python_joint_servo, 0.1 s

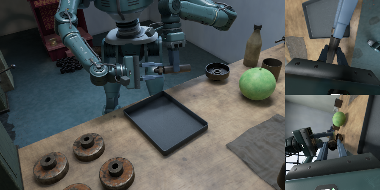R joints 80 -6 -110 35 11 65 136, 518 192 993, -29 95 -12, 45 2 -89, 30. L joints 59 47 -48 113 -124 104 -21, 497 247 991, 36 7 -93, -87 -33 -36, 27. Torso joints 397. Camera 1254 243 1445, -79 -13 -60, -10 99 -8
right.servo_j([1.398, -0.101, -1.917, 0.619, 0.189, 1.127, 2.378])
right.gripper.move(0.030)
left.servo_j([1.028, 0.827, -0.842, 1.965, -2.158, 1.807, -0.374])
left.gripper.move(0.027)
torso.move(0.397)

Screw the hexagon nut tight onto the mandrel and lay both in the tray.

right.servo_j([1.413, -0.113, -1.976, 0.608, 0.258, 1.144, 2.876])
right.gripper.move(0.024)
left.servo_j([1.030, 0.828, -0.838, 1.971, -2.156, 1.808, -0.370])
left.gripper.move(0.000)
